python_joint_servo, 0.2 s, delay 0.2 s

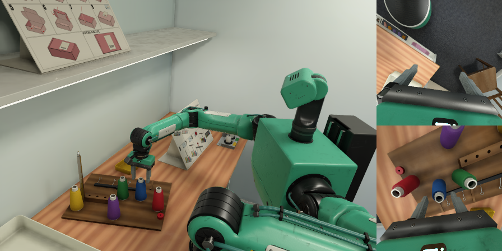R joints 75 43 -77 98 -100 94 -17, 605 -222 123, 0 0 -100, 94 -34 0, 59. L joints 3 116 11 109 119 -94 22, 433 489 385, 0 0 -100, 0 100 0, 110. Torso joints 578. Base. Camera 516 779 881, -9 -90 -43, -99 6 8
right.servo_j([1.317, 0.753, -1.339, 1.719, -1.748, 1.647, -0.291])
right.gripper.move(0.059)
left.servo_j([0.054, 2.031, 0.189, 1.896, 2.085, -1.637, 0.375])
left.gripper.move(0.110)
torso.move(0.578)
base.move(0.000, 0.000, 0.000)

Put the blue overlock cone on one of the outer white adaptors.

right.servo_j([1.268, 0.752, -1.359, 1.706, -1.792, 1.590, -0.300])
